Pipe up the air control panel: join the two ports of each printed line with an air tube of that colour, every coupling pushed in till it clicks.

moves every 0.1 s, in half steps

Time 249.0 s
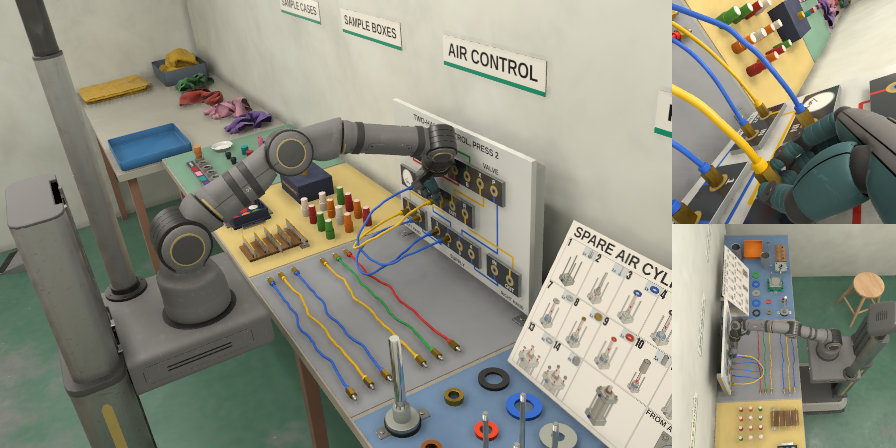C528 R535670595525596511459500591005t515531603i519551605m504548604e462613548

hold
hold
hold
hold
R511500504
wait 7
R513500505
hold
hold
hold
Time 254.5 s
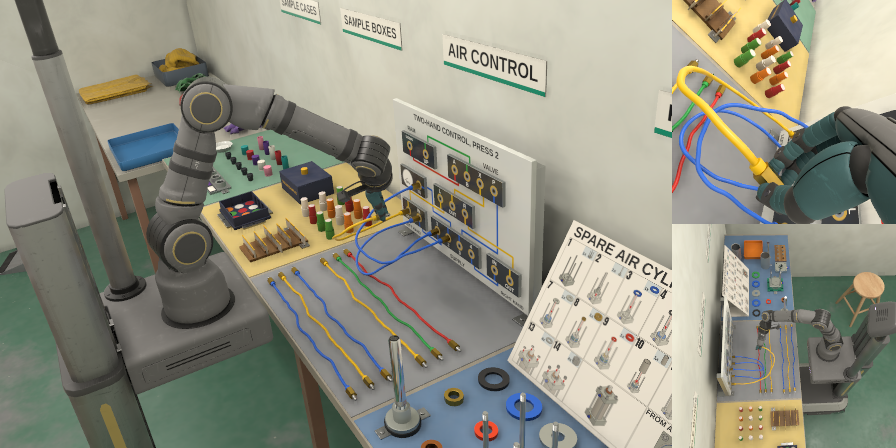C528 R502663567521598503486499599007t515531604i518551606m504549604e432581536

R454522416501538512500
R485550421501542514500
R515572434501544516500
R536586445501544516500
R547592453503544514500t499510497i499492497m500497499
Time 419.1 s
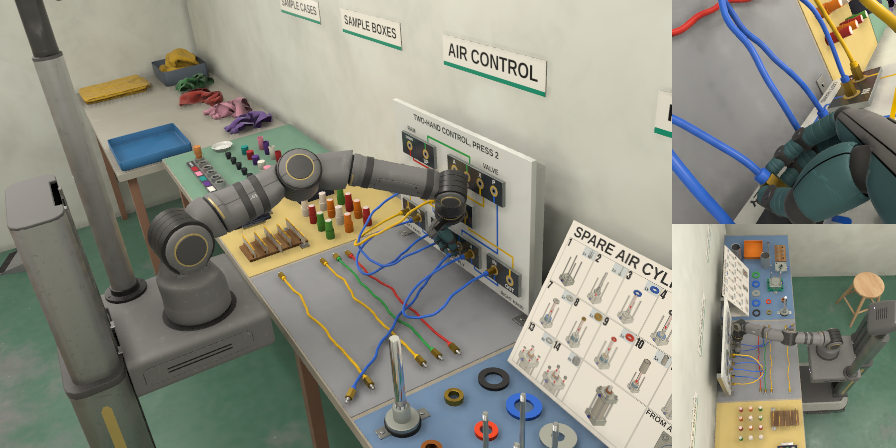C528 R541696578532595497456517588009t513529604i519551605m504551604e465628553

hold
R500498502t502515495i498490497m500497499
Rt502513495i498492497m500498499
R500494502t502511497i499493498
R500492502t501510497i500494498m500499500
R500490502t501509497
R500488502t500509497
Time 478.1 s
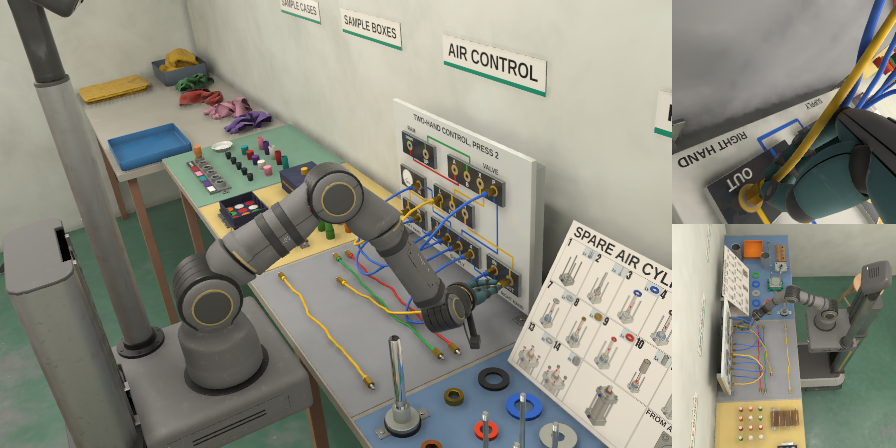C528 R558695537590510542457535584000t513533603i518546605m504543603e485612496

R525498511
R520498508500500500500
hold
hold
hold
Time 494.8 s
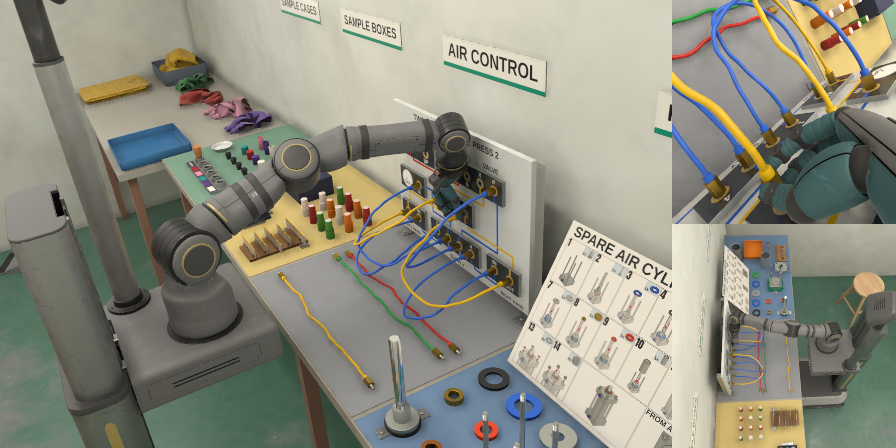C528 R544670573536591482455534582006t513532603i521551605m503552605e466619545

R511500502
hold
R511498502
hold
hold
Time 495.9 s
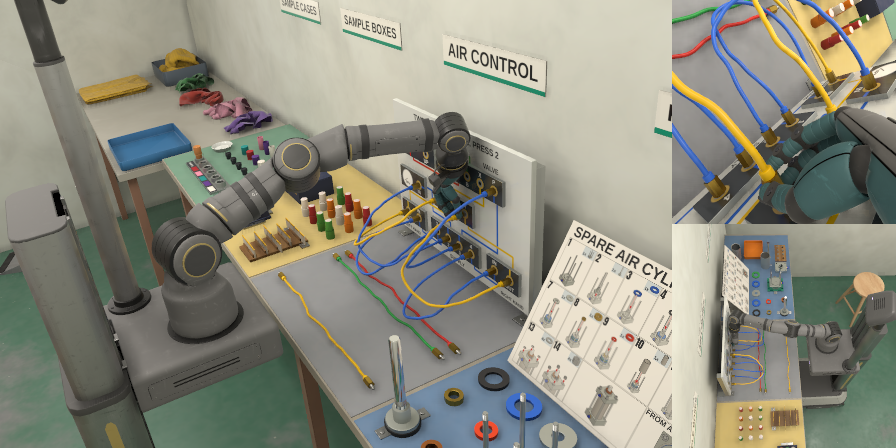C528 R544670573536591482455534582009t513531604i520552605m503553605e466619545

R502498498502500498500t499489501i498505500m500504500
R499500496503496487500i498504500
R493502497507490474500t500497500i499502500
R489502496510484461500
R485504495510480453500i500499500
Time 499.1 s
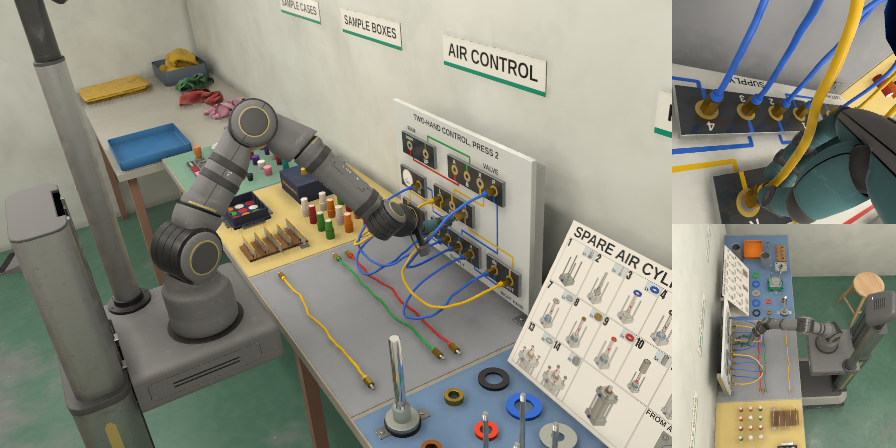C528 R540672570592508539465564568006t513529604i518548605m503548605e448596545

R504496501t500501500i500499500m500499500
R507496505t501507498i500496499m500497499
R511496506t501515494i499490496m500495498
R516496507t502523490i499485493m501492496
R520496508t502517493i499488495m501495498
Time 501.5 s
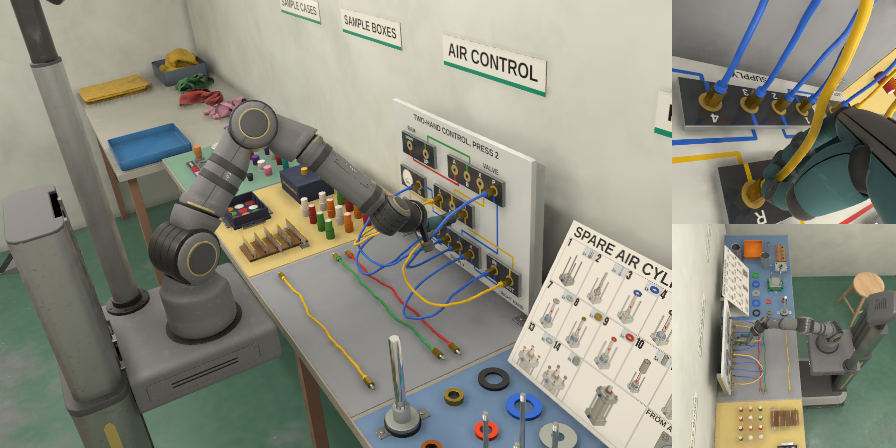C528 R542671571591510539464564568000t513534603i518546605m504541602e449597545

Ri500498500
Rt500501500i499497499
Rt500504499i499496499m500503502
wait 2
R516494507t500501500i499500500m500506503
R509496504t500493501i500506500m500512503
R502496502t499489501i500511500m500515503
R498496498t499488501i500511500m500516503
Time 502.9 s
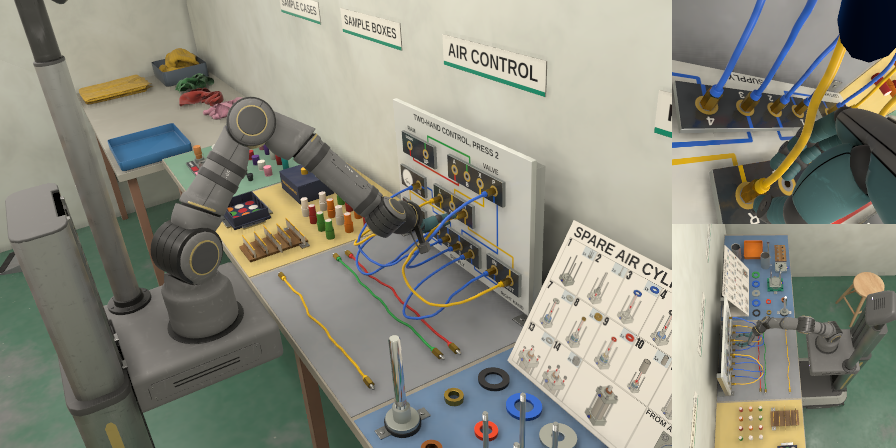C528 R539670570591508539465564568023t513522604i517558605m504558605e448595544

Rm500498500
R500498498
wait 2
R500500498
R491492496497500507500
R477480488492500520500
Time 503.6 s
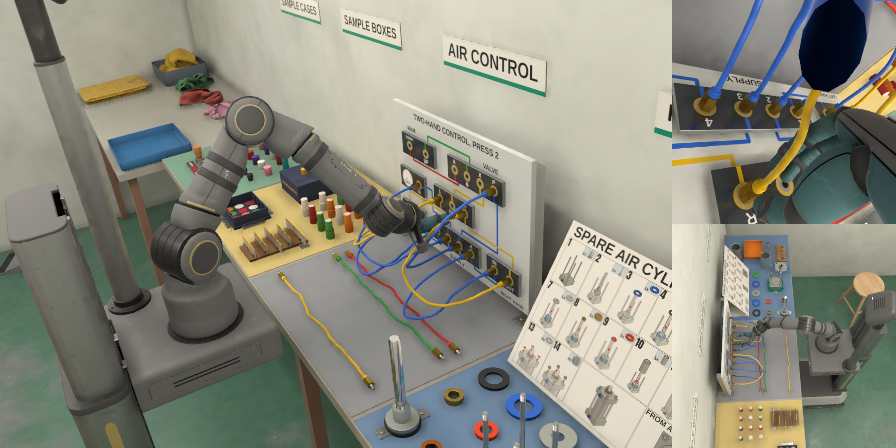C528 R538670570591510539464564568022t513522604i518557605m504557605e447594544

R457464482484498538500
R443454479478498552500e442448467
R433454481471494557500e443456473
R429460491468492560500e455472489
R428470499464486561500
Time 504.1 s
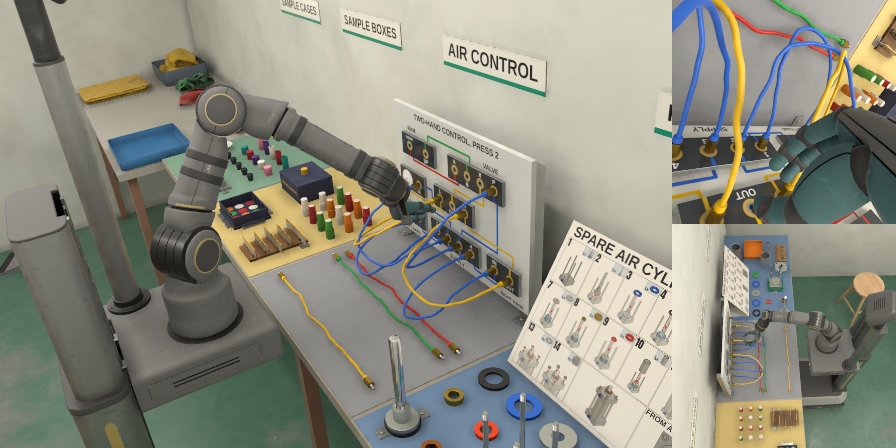C528 R526663567580547538440558555022t513522604i518557605m504557605e437586538

R428478507462484563500
R427482513460482564500
R428486517460482562500
R425488520462480561500
R423492522462478561500
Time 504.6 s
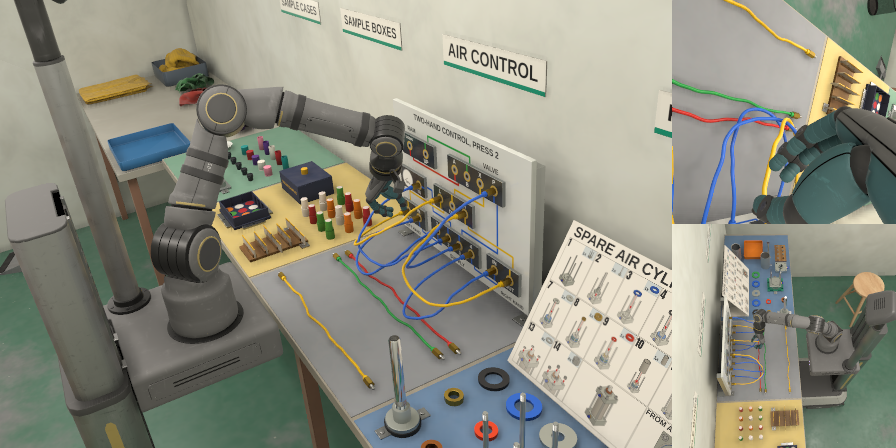C528 R510661569548583528414538533022t513522604i518557605m504557605e436587543

R416502526461476559500
R403514535461472557500
R390530542463468549500
R381546548467464540500
R376562551473460528500
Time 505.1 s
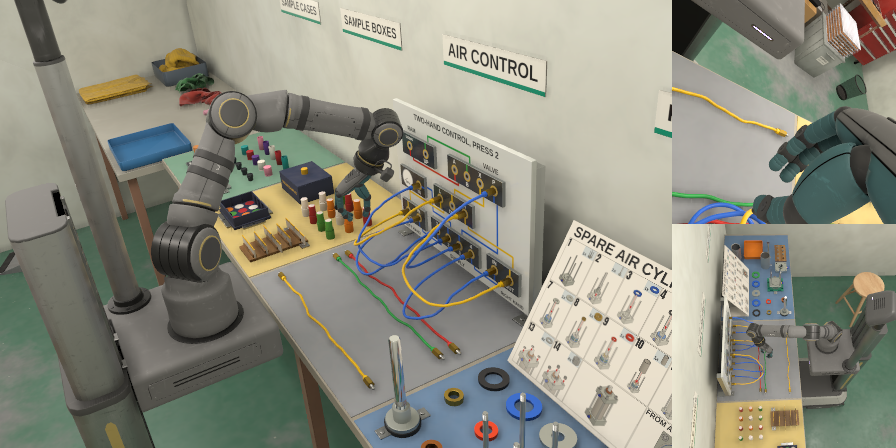C528 R488666576512599509401511506022t513522604i518557605m504557605e437594551

R376572553478460521500
R376576553483460516500
R378580552488462513500
R382584549491464508500
R383590547495466505500
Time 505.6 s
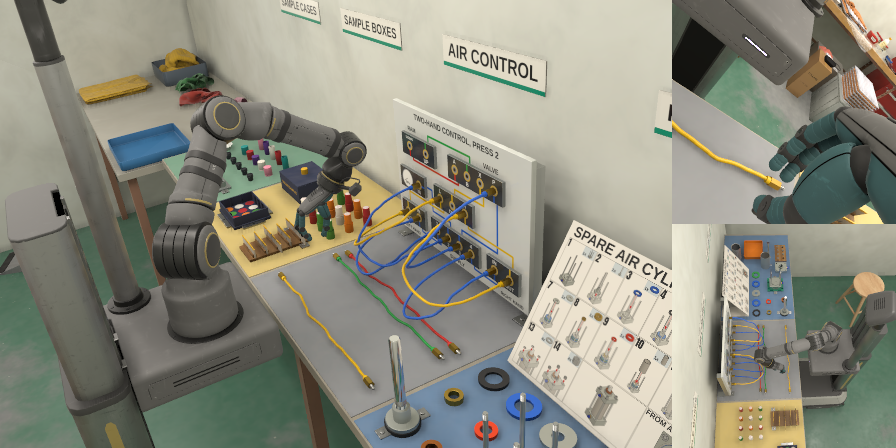C528 R462682587501600500402501478022t513522604i518557605m504557605e429598559

R387592544498468502500
R391590544500468502500
R402580539502472500500e454532532
R417568534502476500500
R441548523500484500500
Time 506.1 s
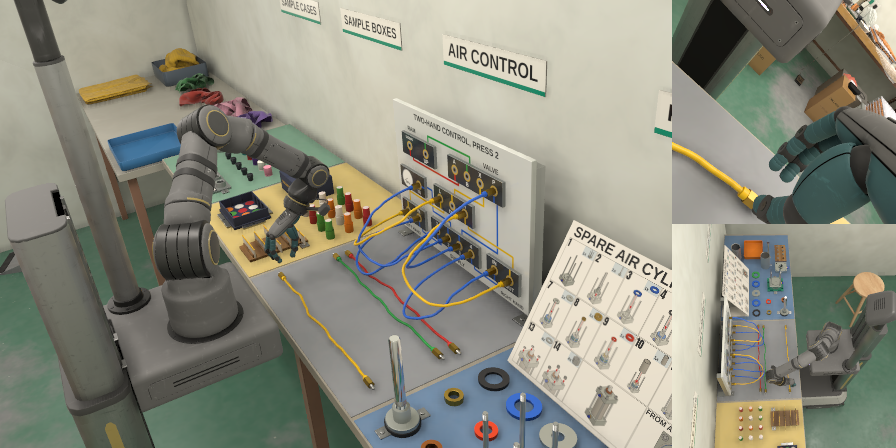C528 R441699595501600500409501459022t513522604i518557605m504557605e419604566

R468526511
hold
hold
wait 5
R504500499
hold
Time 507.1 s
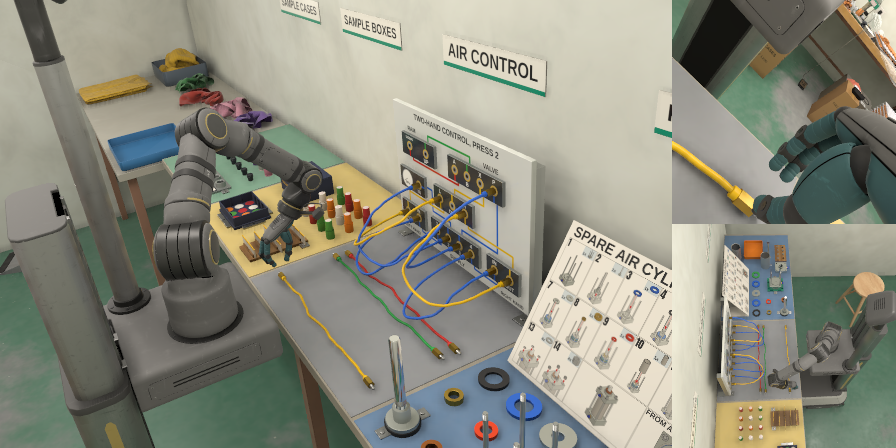C528 R439702596500600499410500457022t513522604i518557605m504557605e418606567

hold
R502498498
hold
R500502498502498500500
R500518502499496496500
R501538504498496490500
R501552504498496488500
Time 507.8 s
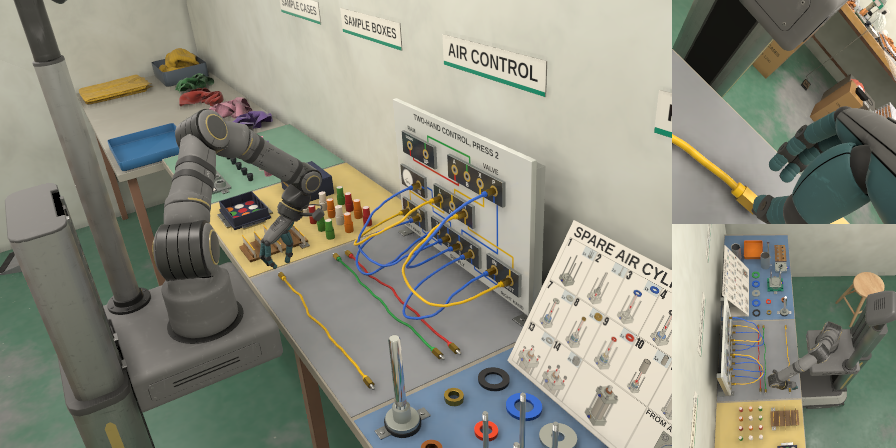C528 R439704596502600499410502455022t513522604i518557605m504557605e417607568

R502558502
R502552500499498496500
R504542497500498498500
R504524497
hold
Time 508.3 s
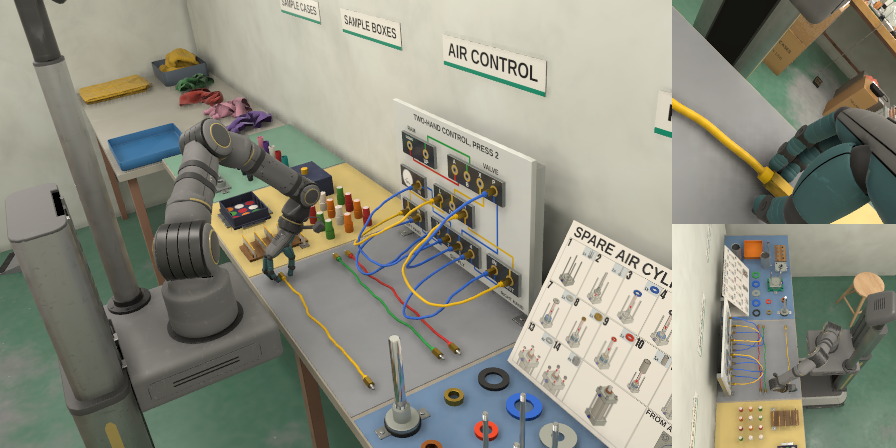C528 R439713596506600498411504454022t513522604i518557605m504556605e417613571

R504508499
hold
Rm499501501
Ri500501501
Rt500504501i500497501m500497501
R504508501
R504508501t500504500i500495500m500496500
Rt500506500i500494500m500495500
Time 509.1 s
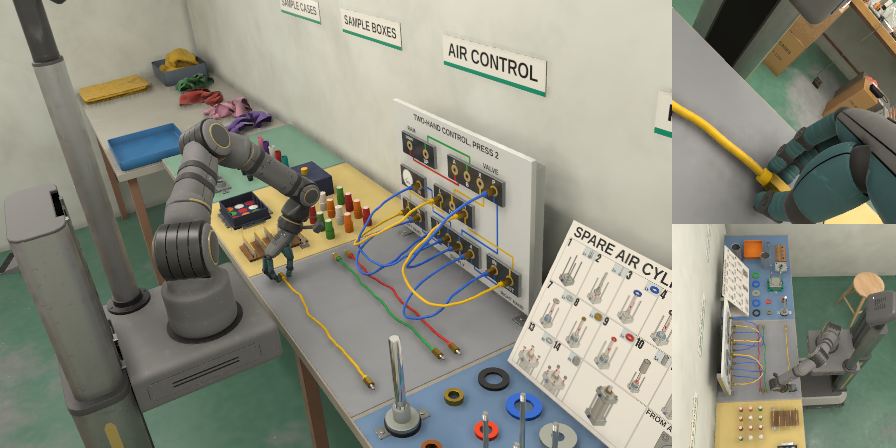C528 R439713596506600498411504454016t513525605i518555606m504554605e417613571

Rm500495500
Rt500503499i500496499m500500499
Rt501509497i500492497m500498499
Rt502516493i499487495m500496497
Rt502517493i499485494m500494497
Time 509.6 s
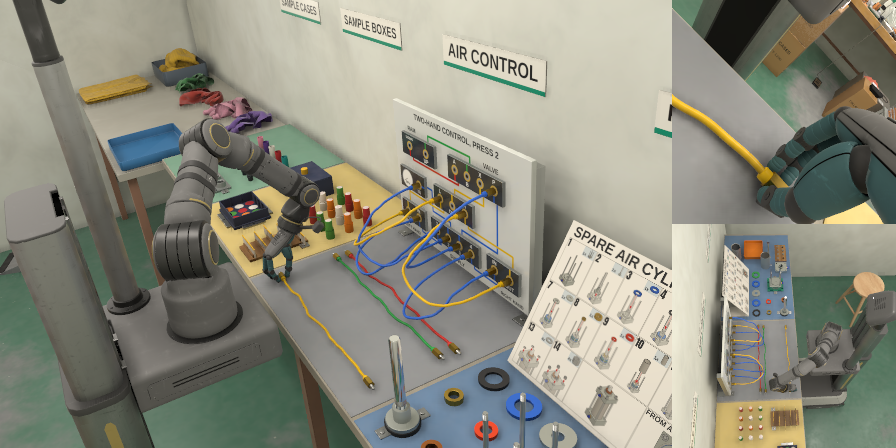C528 R439713596506600498411504454012t513529604i518554606m503553605e417613571

Rt501515494i499485495m500493497
hold
hold
R509484502
R514458499502504498500
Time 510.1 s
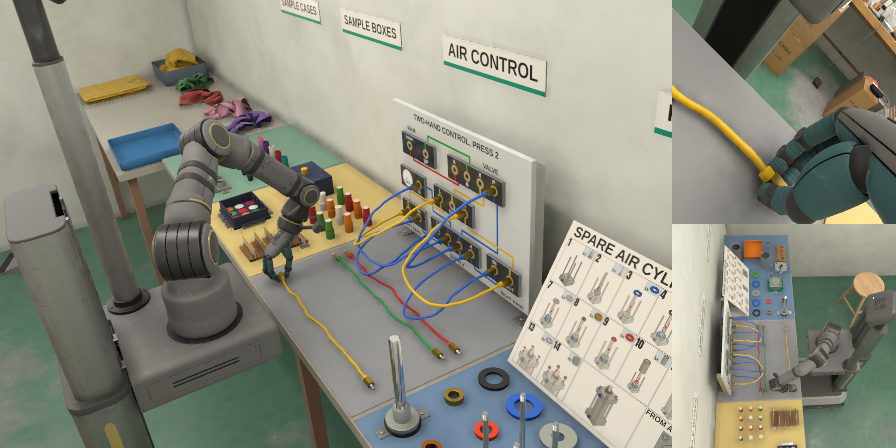C528 R439713596506600498411504454008t513531603i517552605m503552604e417613571

R533428491504514499500
R555408478506526501500t500509497i500491497m501497499
R579402467509536502500
R594404462511544502500t500510497
R602408460511548502500i499492497
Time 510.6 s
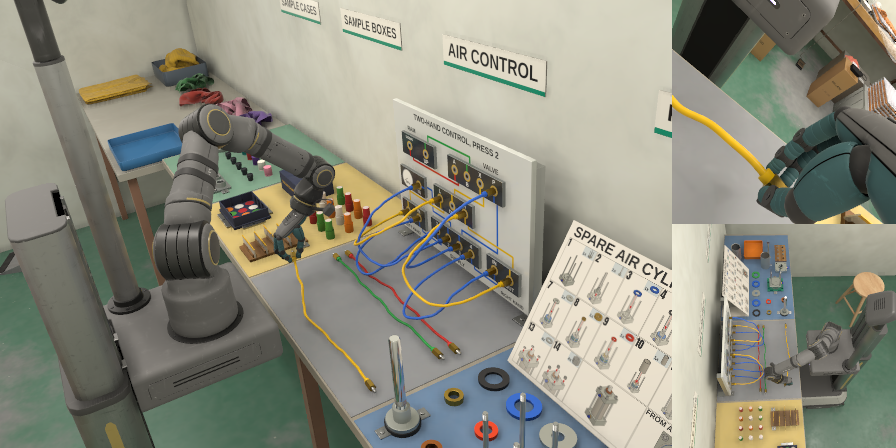C528 R450697593506600501405506470009t513529604i518551605m504551604e421602565

R604410460511550502500t500512496
R605412457509548502500
R604410458511548502500t501511496i500493498
R604410458511548502500
R606412459511550502500
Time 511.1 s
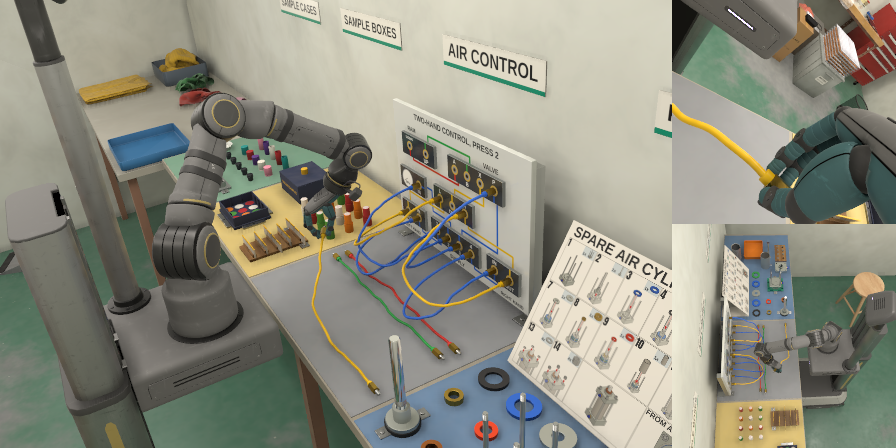C528 R471678585506600507400506505009t512529604i518551605m504551604e431595556

R608416461511552502500
R611422462510554500500
R614438468512556498500
R617454471513558495500t502511496
R616474480513558495500t502513496i499491497
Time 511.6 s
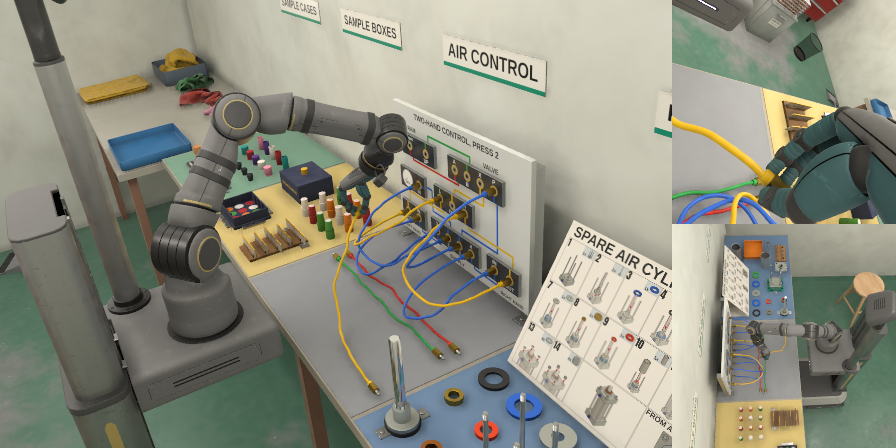C528 R491664579509599511408504538009t512529604i518551605m504551604e441595550

R616490486515560493500t502515495i499490497m500496499
R615502494513560493500t503516494i499489496
R615512502512560491500
R617518514511558492500m500495498
R616522525509554492500
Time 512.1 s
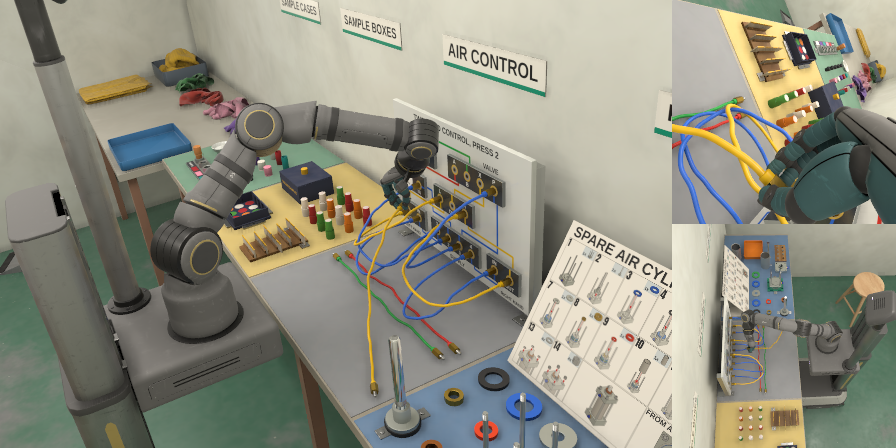C528 R517663578519597514434502576008t512530604i517551605m504551604e452601547

R603522531507546494500
R583520534505536495500
R550514526504524497500
R526508515
hold
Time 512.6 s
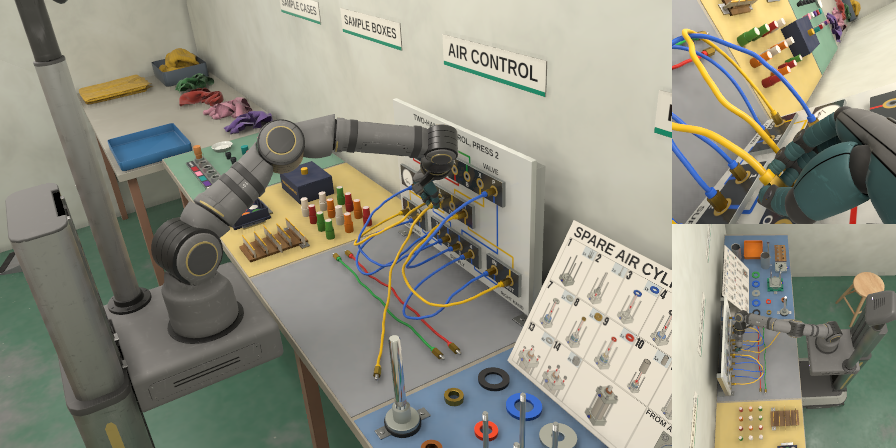C528 R533667583525596512455501589008t513530604i517551605m504551604e459610547

Rt502510496i500493497m500497499
hold
hold
Ri500493498
hold
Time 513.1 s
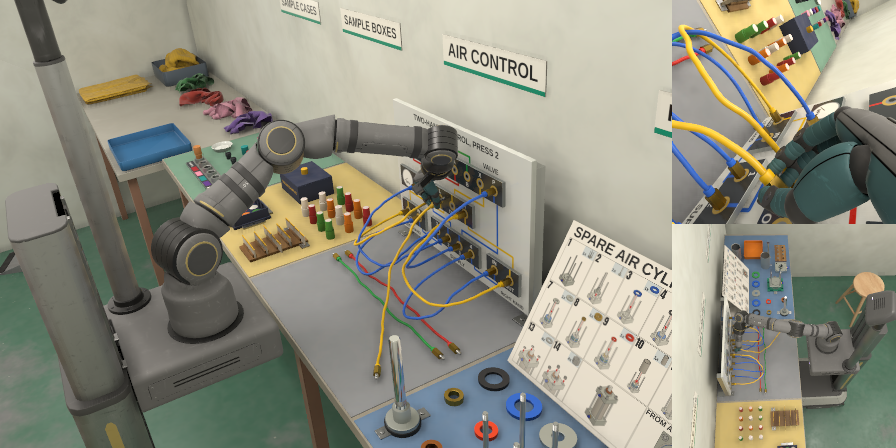C528 R533667584525596512455501589009t513529604i518551605m504551604e459610547

hold
hold
R503512495500496500500
R509522492500492500500
R516530490500490502500
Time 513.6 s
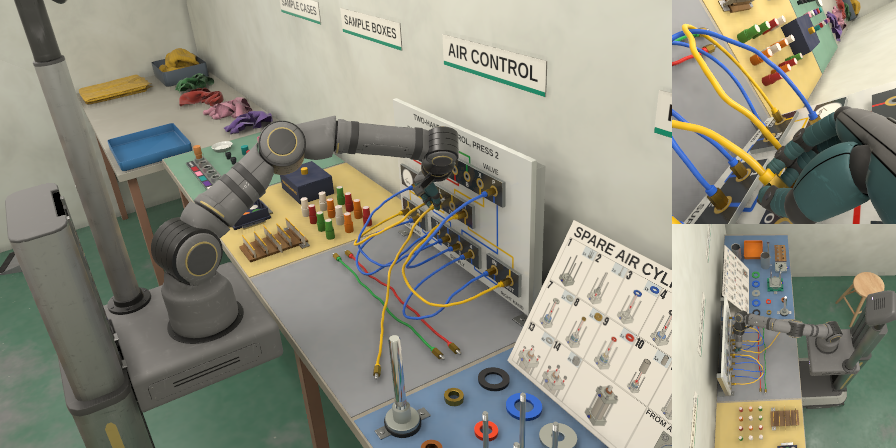C528 R533668583525596512454501589009t513529604i518551605m504551604e460611547

R521530494502490502500
R524520499
R524510505
R518502506
hold
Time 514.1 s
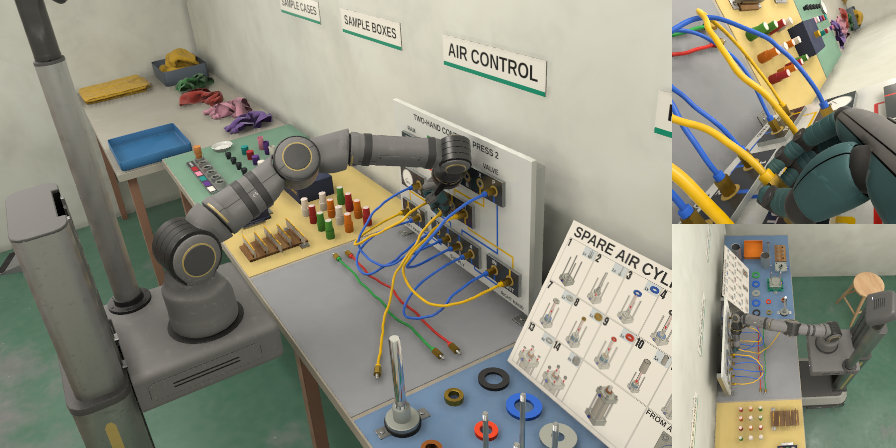C528 R538672583524596514450500586009t513529604i518551605m504551604e466618544

R504500499500500500500
hold
hold
hold
R500496500t501509498i499494498m500498499
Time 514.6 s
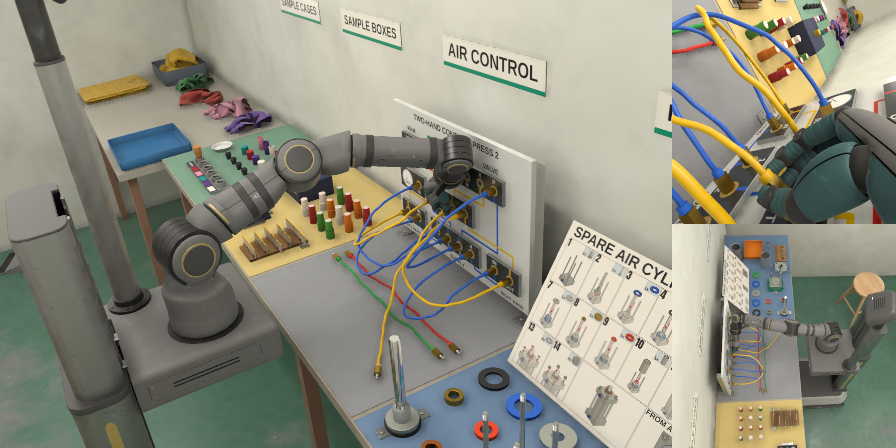C528 R538673583524596514450500586008t513530604i518551605m503551604e466619544

Rt500507498i499495498
R504492497
R504490497i500494498
R504488497i500493498
R502488498
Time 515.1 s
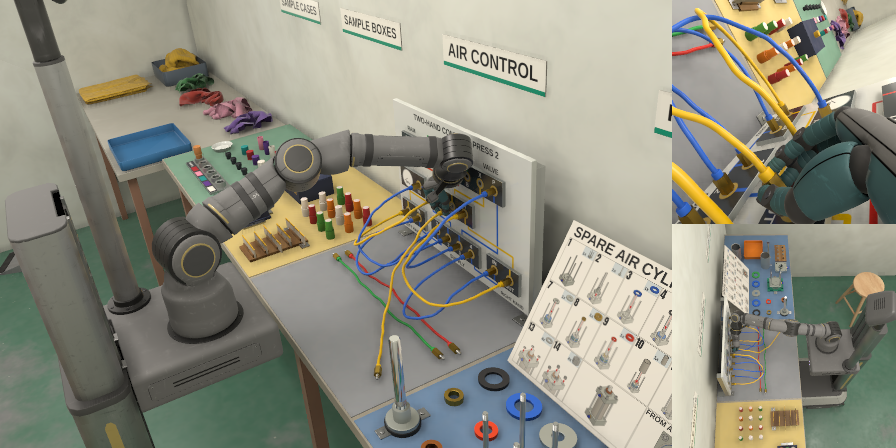C528 R538672583524596514449500586009t513530604i518552605m503551605e466618543

R502488500
R502490500t499506499i499494499
R502492500
Ri499495499
Rt499506498i499495498
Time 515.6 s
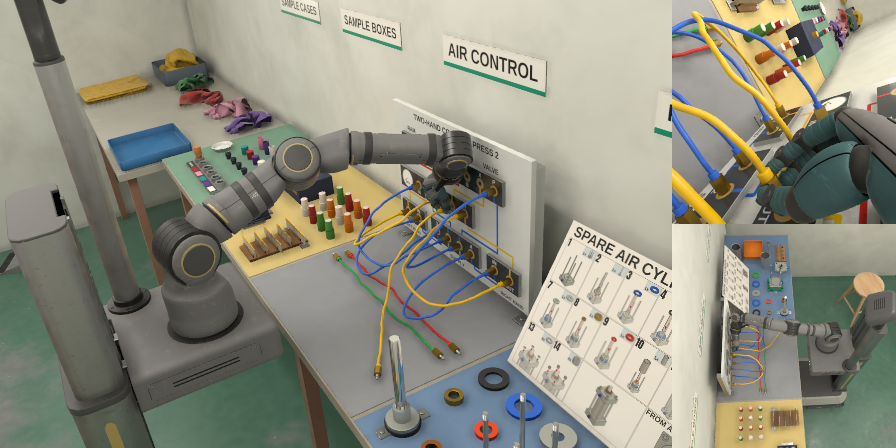C528 R538670583524596514450500586009t513529605i518552606m503551605e466618543

hold
hold
R504498499500502500500t500514495i499490497m500495498
R504498499500504500500t502524488i499483493m500491496
R506498501500506500500t503530484i499479490m501489495
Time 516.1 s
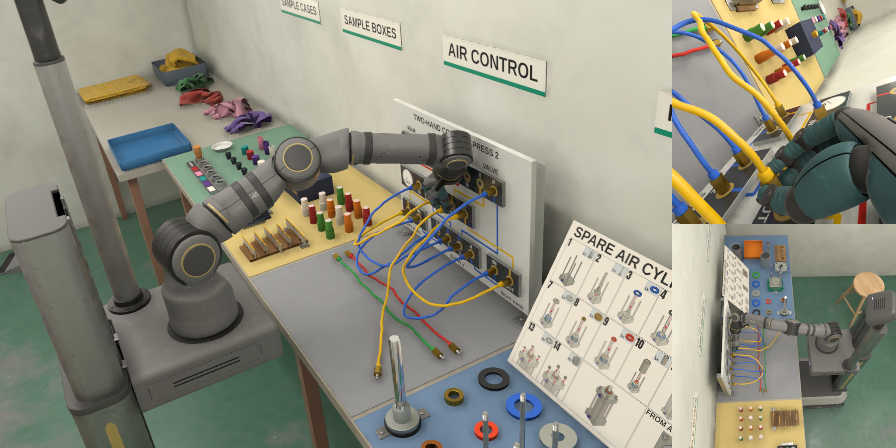C528 R538670583524596513450500587008t513530604i518551605m503551604e466618543

R508498500i499479490
R511498502i499477490m501488495
R511500502
R511500502
R511500502
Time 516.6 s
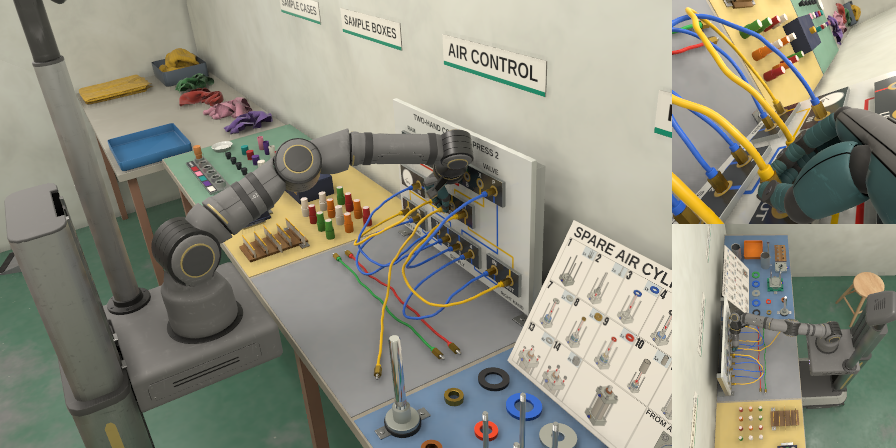C528 R539670584524596513452500588007t515532604i516552605m504551605e467619543

R511500502
R511500502
R513500501t500528485i500477489m500488494
hold
hold
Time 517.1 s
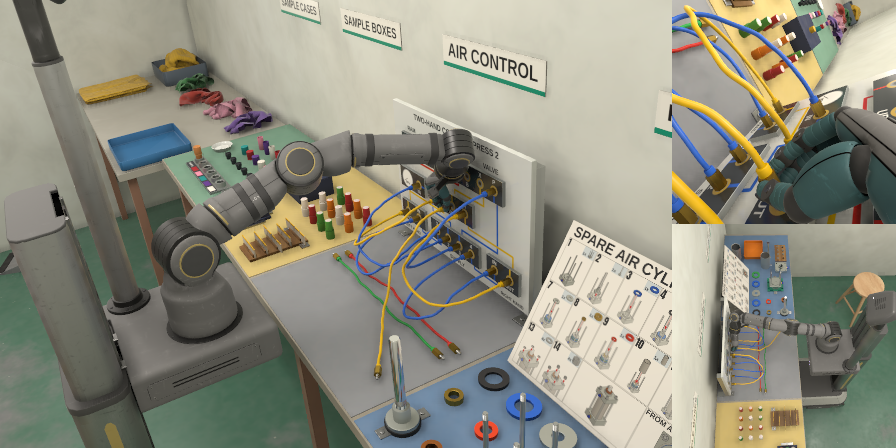C528 R540670584524596513452500588007t516532604i519551606m504551605e468620542

hold
hold
R504502499t498522490i497483493m500491496
R500502498t499508497i499494498m500497499
R500502498500502500500t500499500i500501500m500501500
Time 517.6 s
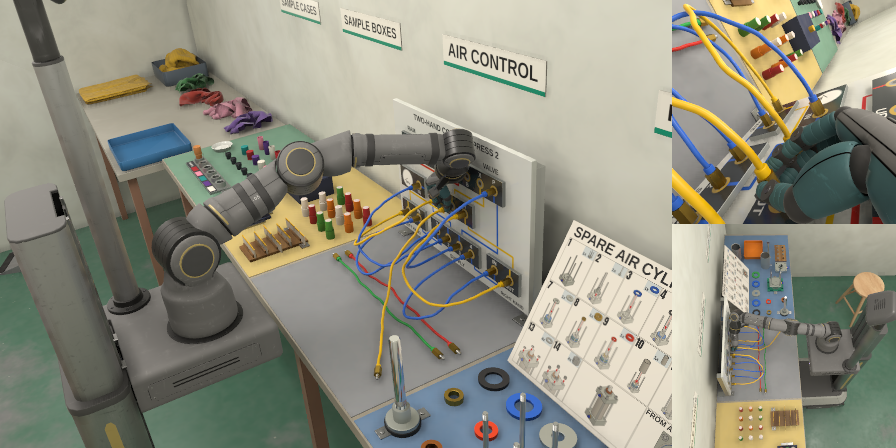C528 R540670584524596513452500588007t516531604i520551606m504551604e467619542

R500502498t500499500m500501500
Rt500499500i500502500m500502500
R500500498500500498500t500499500i500502500m500502500
R498500498501498484500t499494500i500505500m500505500
R491500498502496469500t498493500i499504500m500506500
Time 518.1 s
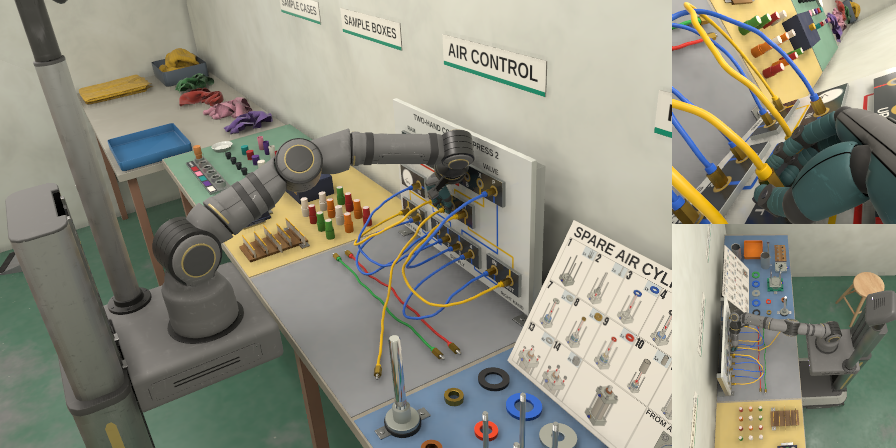C528 R540670583526596513452501588014t516527604i520555606m504555605e466618543

R485502497502496453500i498502499m500504500e426426546
R480502494500494443500t498497500m500500501
R480504494499494437500
R482504492499492435500i499500500
R482508492499488437500
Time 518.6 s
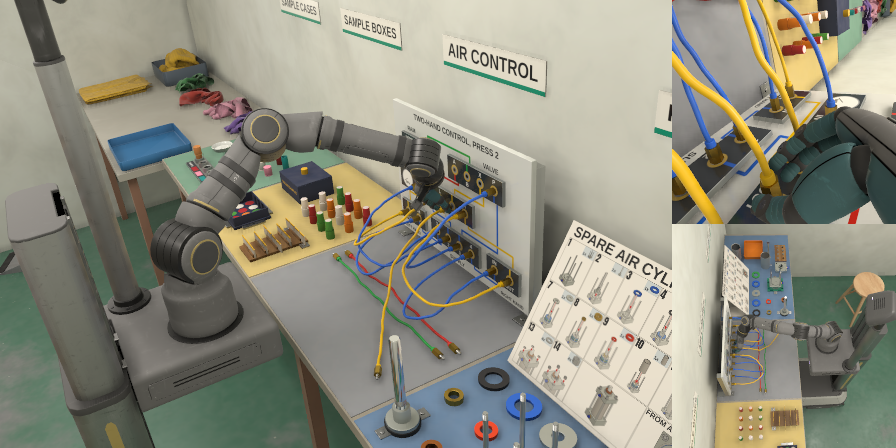C528 R538670583559579516452518586022t514522604i518557605m504557606e450603551

R484508491497486437500t499500500
R484510491495482438500
R486508493493480438500
R488508492491478439500
R491508494490476441500
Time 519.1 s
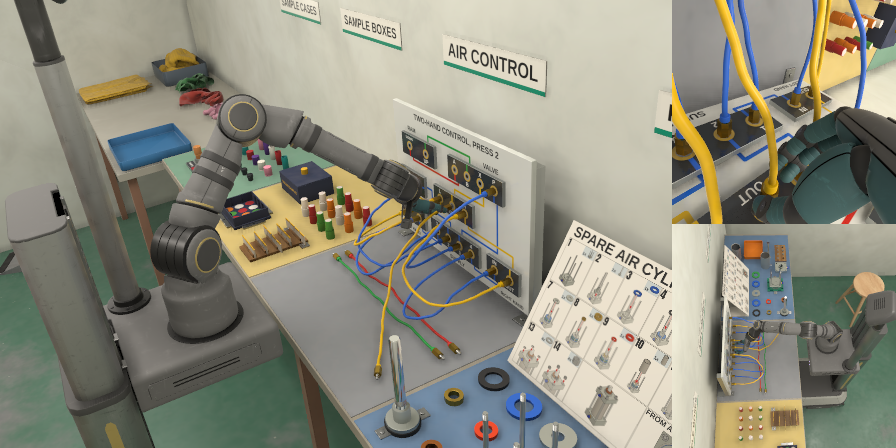C528 R535671582585547524455540580022t513522604i518557605m504557606e442595549

R492508491490476441500e488502513
R492508491490474441500e492512518
R494506493490476445500
R496506493492480453500
R499502496495488468500
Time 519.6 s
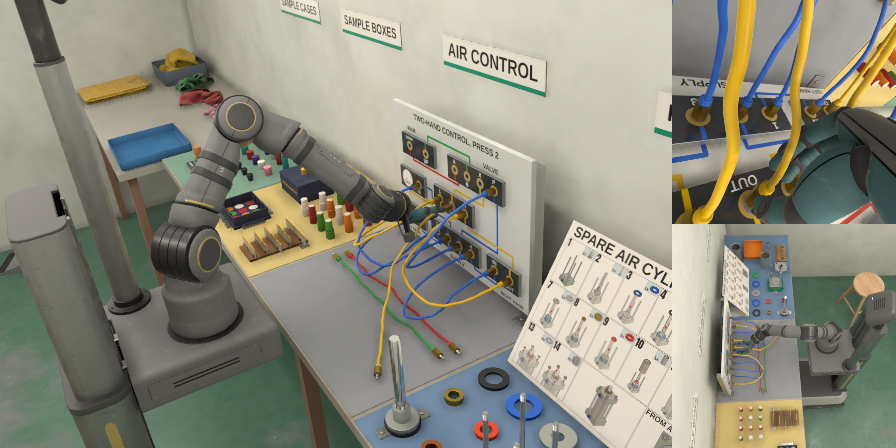C528 R534671581592514537463561570022t513522604i518557605m504556606e440597552

R499502496497494484500
hold
hold
hold
Rt500504500i500496500m500494499
R502500500502500502500
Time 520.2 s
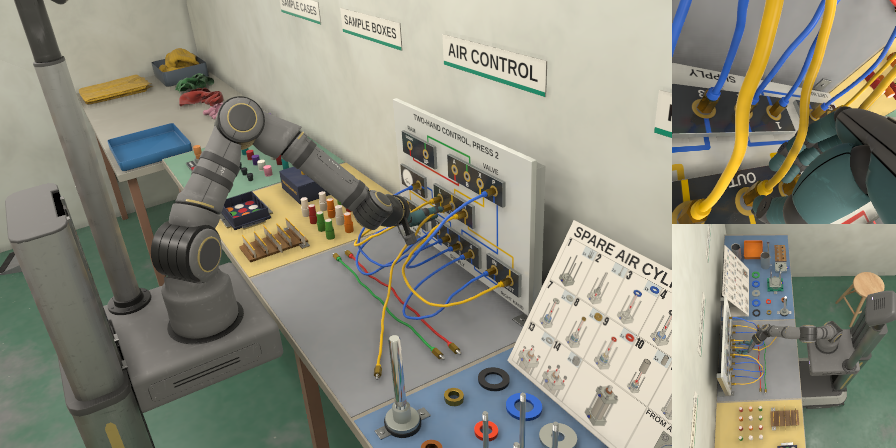C528 R534671581592508539465565568021t513522604i518556605m504556605e440598553

Ri500496500m500495500
Rt500503500i500496500m500496500
Rt500503500i500496500m500496500
Rt500503500i500496500
Rt500504500i500496500
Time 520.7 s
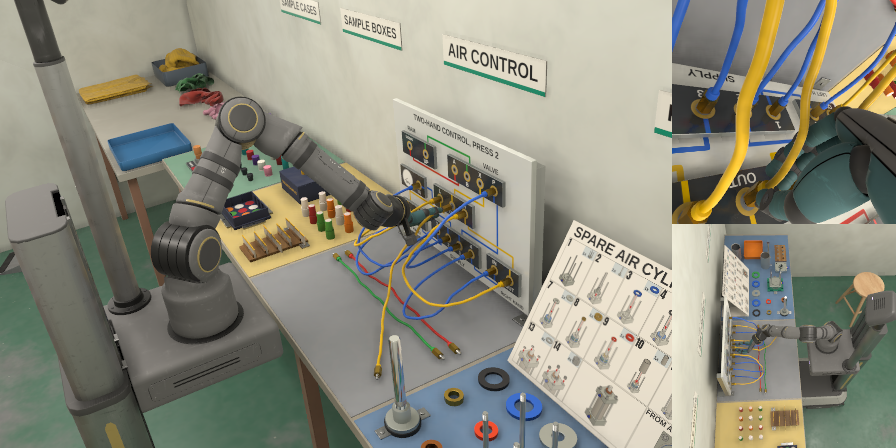C528 R534672581592508539465564568009t513527604i518550605m504548605e441598553

R504498499
R506496501t500503499i500498499m500499500
R511496502t501510496i499493497m500496498
R515494505t500501500i500499500m499500500
R518496506t500504499i500497499m500500499
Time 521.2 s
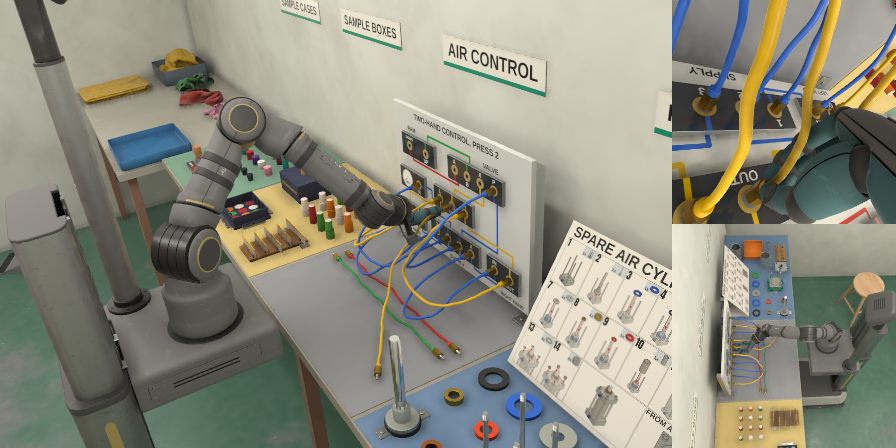C528 R535671581592508539465564568001t513532603i517546604m504545604e441598553

R520496508m500501500
R522498510
R523500512
R522500510t500506498i499496499m500499501
hold
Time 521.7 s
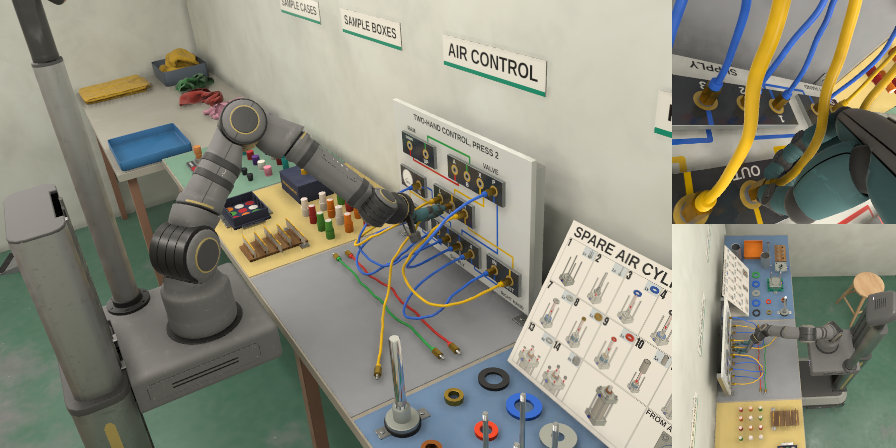C528 R536671582591508540465564568003t514530604i518546604m504546602e442599553

Rt500509498i499495499m500499502
Rt500511497i500495498
hold
Rt500513495i500494497m500499501
hold
Rt500515494i499493497m500498501
R519502504
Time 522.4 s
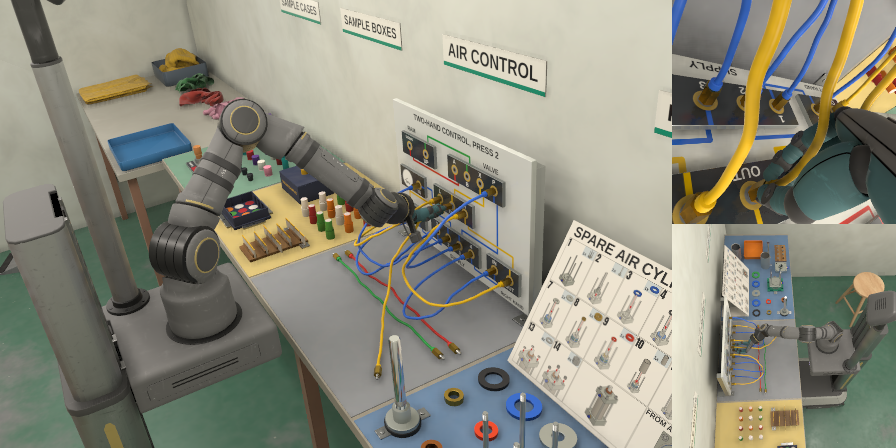C528 R536671583591508540464564568002t514530604i518545604m503545602e442599553

Rt501517494i499492497
R521504504
Rt501518493i499490496m500497501
R521502504t501519492
R521502504500500500500t501520491i499489495m501496500
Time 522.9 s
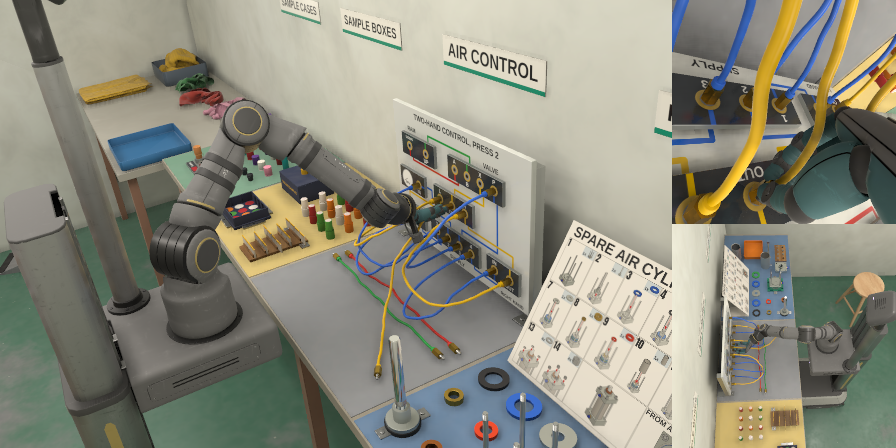C528 R537672583591508540465564568001t514531604i518545604m503545602e443600554

R517500503
Rt501522490i499487494m501496500
hold
Rt501523489i499486493m500495499
hold
R515500501
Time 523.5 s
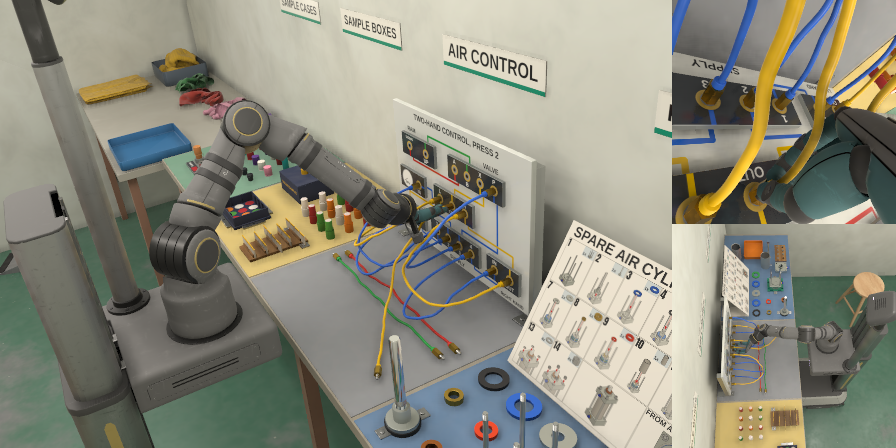C528 R537672583591508540464564568001t515531604i515546604m503544602e443600554

R508500498t500517493i502491496m500499501
R501498496t498502498i502500499m501506502
R494500493t498492501i501509501m500511504
R488500492t498490501i501511501m500512503
R484500491t498489501i501510501m501512503
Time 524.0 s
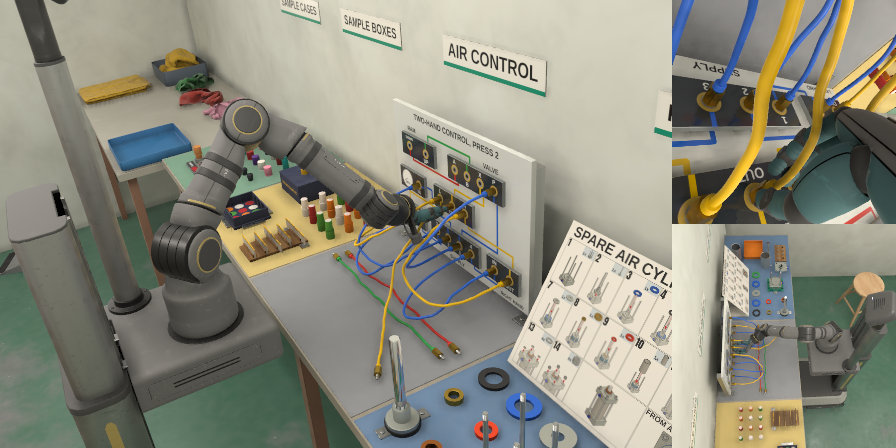C528 R536672582591508540465564568017t513525604i517555605m503555605e442599553

R483500489t499495501i501505501m501505501
R486500491i500501500m501501500
R488500492t500501500i500499500
hold
hold
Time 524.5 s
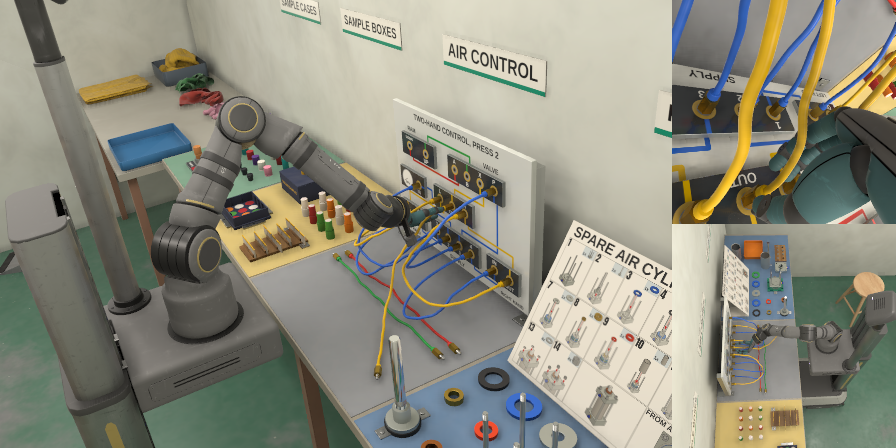C528 R534671580591508540465564568022t513522605i518557605m504558605e441597552

hold
hold
R484486491495500513500
R468472484488500529500
R451458473485504544500
R447454462483510555500e452440447
